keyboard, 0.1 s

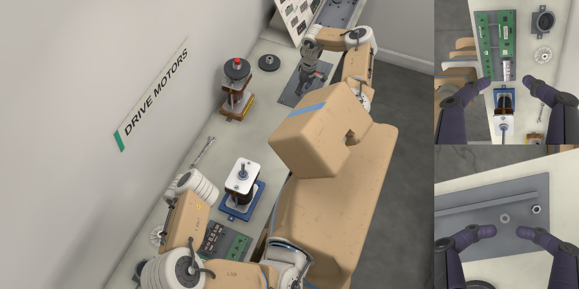R 324 1348 1173, 0 100 0, -66 0 -76, 25, tips 0 -21 130, 0 20 131. L -112 1072 430, 0 100 0, -90 0 44, 46, tips 0 31 146, 0 -31 146. Base. Camera 1388, -3 83 56, 100 4 0

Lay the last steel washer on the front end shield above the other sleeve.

-
